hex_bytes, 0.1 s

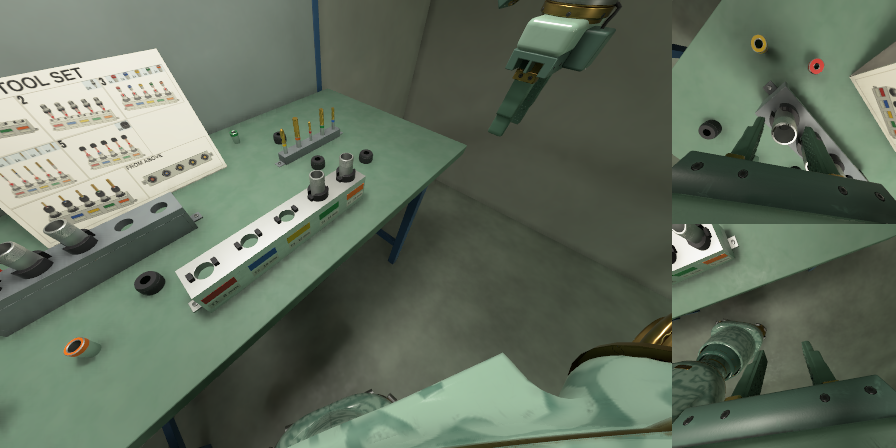R 267 170 343, 0 100 0, 77 0 64, 49. L -561 299 138, 0 100 -1, 16 1 99, 53. Base. Camera 421, 0 78 63, 100 0 0

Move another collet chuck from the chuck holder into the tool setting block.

8008008008008008008D780080482980080080085B800800800
